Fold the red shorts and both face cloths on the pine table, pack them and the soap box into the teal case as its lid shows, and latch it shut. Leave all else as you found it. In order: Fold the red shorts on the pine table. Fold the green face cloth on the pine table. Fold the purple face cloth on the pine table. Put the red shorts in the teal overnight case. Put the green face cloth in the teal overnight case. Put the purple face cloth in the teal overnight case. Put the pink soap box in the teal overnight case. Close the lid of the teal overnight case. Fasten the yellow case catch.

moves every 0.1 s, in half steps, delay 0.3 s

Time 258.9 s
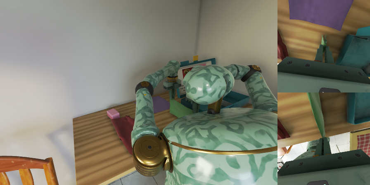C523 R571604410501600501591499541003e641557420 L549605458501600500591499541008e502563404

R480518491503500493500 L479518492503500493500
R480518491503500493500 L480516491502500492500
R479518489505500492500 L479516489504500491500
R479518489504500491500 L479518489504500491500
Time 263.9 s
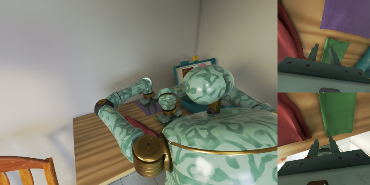C523 R536620395516598508590482540034e593561420 L514622443516598507590482541035e452577390

R518492515500522507500 L487484501501500506500
R519492516500524507500 L485482502501500506500
R518492517498526508500 L482480502501500506500
R517492520498526508500 L482480502501500506500
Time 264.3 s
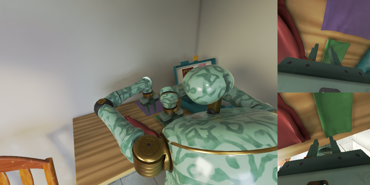C523 R538620396514599506593485533037e595562421 L512620443513599508590485541035e452575390

R517492520498528508500 L480480503502500508500
R517494520498530508500 L479480504504498510503
R514496522499530510500 L478480506502498511500
R511496522501530509500 L478480506502500511500
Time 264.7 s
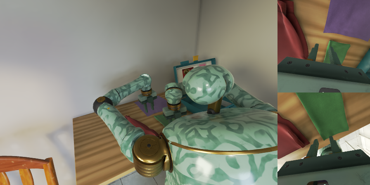C523 R542618401508600502599491514037e603563424 L508616444509599509591488541035e452572389

R508496521500532507500 L477480509504500510500
R505498520499534506500 L476482510504500510500
R505500523499534503500 L475486513505500511500
R505502523500534500500e508516505 L478488514505498511500
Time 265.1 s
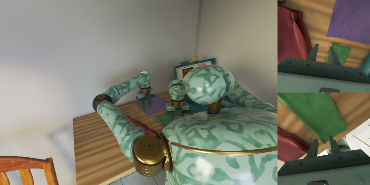C523 R544617405502600501600498494037e611566427 L504613445502599511591494541035e452569388

R505502523500536500500e508516505 L481492514508498509500
R505502523500534500500 L482494516511500507500
R502504522502534499500 L483494518512500504500
R500506523502534499500 L483492518512500504500
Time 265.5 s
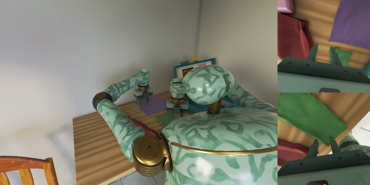C523 R545618411500600499594500465037e615569428 L498609448494599514591500542038e453566388

R500508523500534500500 L484494519510500505500
R500508523500534500500 L484496519510500505500
R499508522501532502500 L486496520510500505500
R498508520501530502500 L485494518512500504500
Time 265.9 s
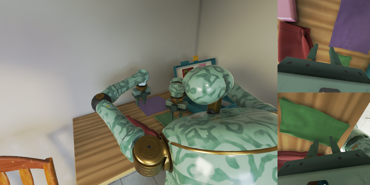C523 R546619416501600500581499442037e616571428 L494608452490597523591500541038e452567387

R497510523500530500500 L486494520512500504500
R496510521502528499500 L486496520510500505500
R495510519502526499500 L488496519509500504500
R494510518500526500500 L490496518509500504500
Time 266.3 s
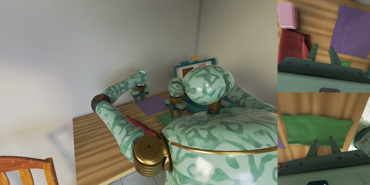C523 R545621421500600500565500424037e617573429 L491608457486594530591500541038e451568387

R493510516501524502500 L492498517508500505500
R495510515501520502500 L493498516507500503500
R498506508500512500500
L498498501
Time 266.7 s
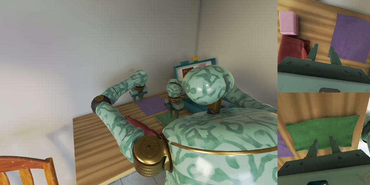C523 R544624426500600500548499412037e616575429 L488607461483592536591500542038e451570388

hold
hold
R499504498
R501512497
R501518497
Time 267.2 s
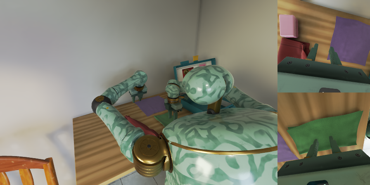C523 R544625427500600500541500409037e615577429 L487607463483591538591500541038e451571388

R502520499
R501520497
R501520497
R501518497
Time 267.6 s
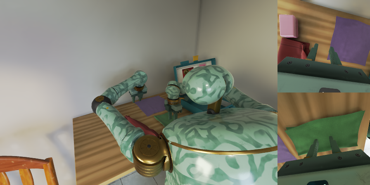C523 R544627427500600500541500409037e615578429 L487607463483591538591500541038e451571388

R502514499
R500508500
hold
hold
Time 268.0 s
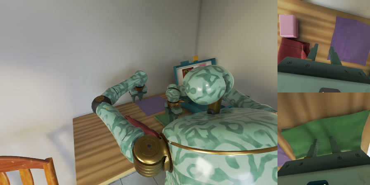C523 R544631427500600500541500409037e616581430 L487607463483591538591500541038e451571388

R500506500500500500496
hold
hold
hold
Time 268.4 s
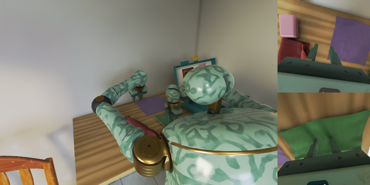C523 R544632427500600500541500409037e616581430 L487607463483591538591500541038e451571388

R502506499500500500494
hold
R500504500500500500495
hold
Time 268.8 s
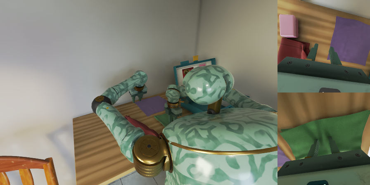C523 R544632427500600500541500409027e616581430 L487607463483591538591500541038e451571388

hold
R500506500500500500494
hold
R502504499500500500495
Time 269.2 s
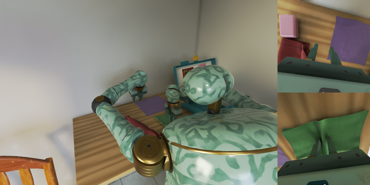C523 R544632427500600500541500409023e616581430 L487607463483591538591500541038e451571388

hold
hold
R500506500500500500494
R500506500500500500494
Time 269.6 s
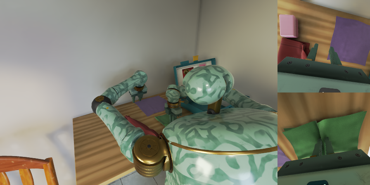C523 R544632427500600500541500409013e616581430 L487607463483591538591500541038e451571388

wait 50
R500494500
R500482500
R498470501
R498464501e496484498
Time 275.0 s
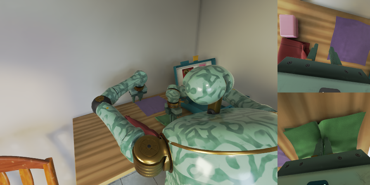C523 R544632427500600500541500409008e616581430 L487607463483591538591500541038e451571388

R498462504e496484498
R499462506
R497460507
R496460509
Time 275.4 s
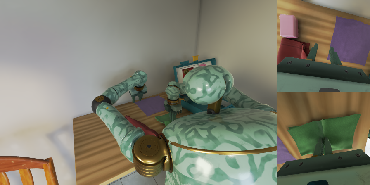C523 R543627427500600500541500409008e615578429 L487607463482591538591500542038e451571388

R495460510502500499500
R494460513
R493460516
R492462517
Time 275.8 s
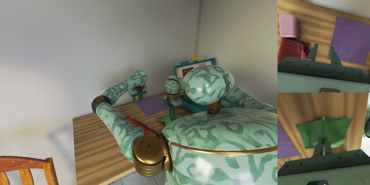C523 R543618429500600500541500409008e614573428 L487607463482591538591500542038e451571388

R491466520
R492468521
R491472520
R491474520
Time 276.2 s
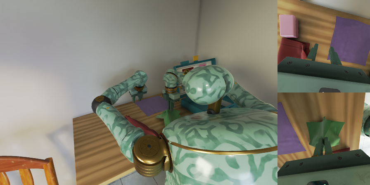C523 R541610433500600500541500409008e612567427 L487607463482591538591500542038e451571388

R493476519
R493478516
hold
R498496501
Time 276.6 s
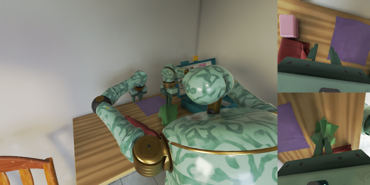C523 R539604437500600500541500409008e609562425 L487607463482591538591500542038e451571388

hold
hold
hold
R502498499
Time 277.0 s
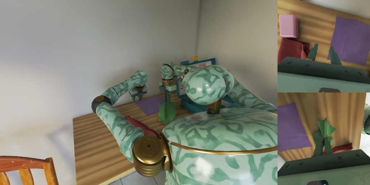C523 R538601439500600500541500409008e607560424 L487607463483591538591500541038e451571388

hold
hold
hold
hold
R501488497
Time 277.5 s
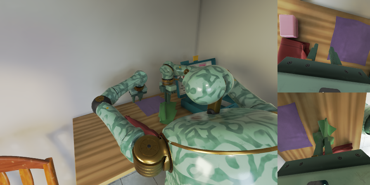C523 R538601439500600500541500409008e607560424 L487607463483591538591500541038e451571388

R501476497
R501470494
R503468493
R501468494
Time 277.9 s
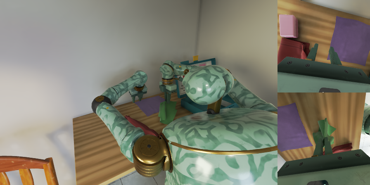C523 R538599439500600500541500409008e607560424 L487607463483591538591500541038e451571388

R502474496
R502484496
hold
hold
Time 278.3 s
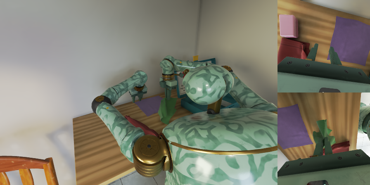C523 R538593439500600500541500409008e607555422 L487607463483591538591500542038e451571388

hold
hold
hold
hold
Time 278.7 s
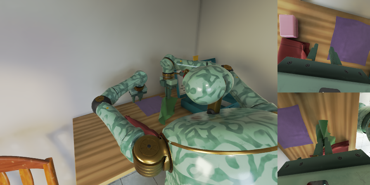C523 R539592438500600500541500409008e607554421 L487607463483591538591500541038e451571388

hold
hold
hold
hold
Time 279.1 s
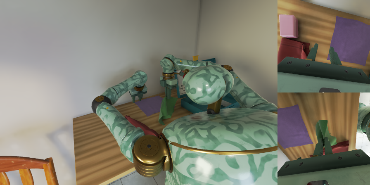C523 R539592438500600500541500409008e607554421 L487607463483591538591500541038e451571388

hold
hold
hold
hold
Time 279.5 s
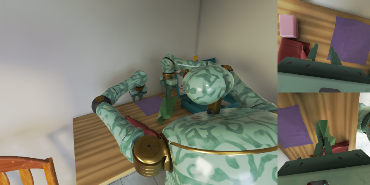C523 R539592438500600500541500409008e607554421 L487607463483591538591500541038e451571388

hold
R504498488
R511498479
R512500474
R514500473
R514500470
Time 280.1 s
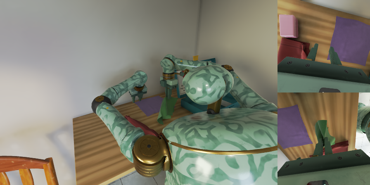C523 R539592438500600500541500409008e607554421 L487607463483591538591500541038e451571388

R514500470
R516500469e516508507
R518500468
R518502468
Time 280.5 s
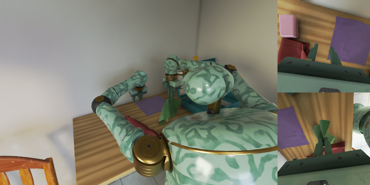C523 R542592431500600500541500409008e611554422 L487607463483591538591500541038e451571388

R519502465
R521502466
R521504466
R521506466
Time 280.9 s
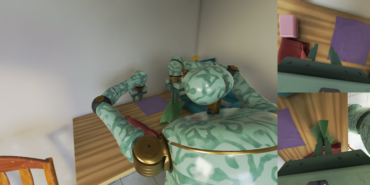C523 R546593424500600500541501409008e615556423 L487607463483591538591500541038e451571388

R523508465
R521512466
R521518469
R520524471
